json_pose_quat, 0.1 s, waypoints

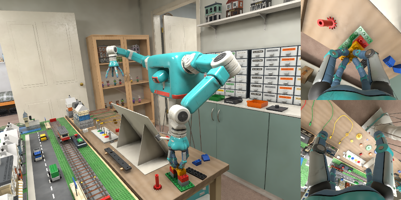R 330 -400 1152, 0 1 -100, 0 100 1, 126, tips 0 -73 123, 72 0 123, 0 72 123, -72 0 123. L 372 570 836, 9 2 -100, -3 -100 -2, 17, tips 0 15 122, 15 0 123, 0 -15 123, -14 0 122. Base. Camera 748 1149 1269, -42 -88 -22, -89 44 -8
{"right": {"position": [0.330, -0.400, 1.152], "rotation": [0.001, -0.001, 1.000, 0.006], "gripper": 0.126, "thumb": [0.000, -0.073, 0.123], "index": [0.072, 0.000, 0.123], "middle": [0.000, 0.072, 0.123], "ring": [-0.072, 0.000, 0.123]}, "left": {"position": [0.372, 0.570, 0.836], "rotation": [0.009, -0.999, 0.014, -0.044], "gripper": 0.017, "thumb": [0.000, 0.015, 0.122], "index": [0.015, 0.000, 0.123], "middle": [0.000, -0.015, 0.123], "ring": [-0.014, 0.000, 0.122]}, "base": [0.000, 0.000, 0.000]}

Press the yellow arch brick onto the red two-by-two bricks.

{"right": {"position": [0.332, -0.397, 1.152], "rotation": [0.000, 0.000, 1.000, 0.000]}, "left": {"position": [0.370, 0.571, 0.820], "rotation": [0.008, -0.999, 0.014, -0.042], "gripper": 0.011, "thumb": [0.000, 0.012, 0.121], "index": [0.009, 0.000, 0.120], "middle": [0.000, -0.009, 0.121], "ring": [-0.010, 0.000, 0.121]}, "base": [0.001, 0.000, 0.000]}
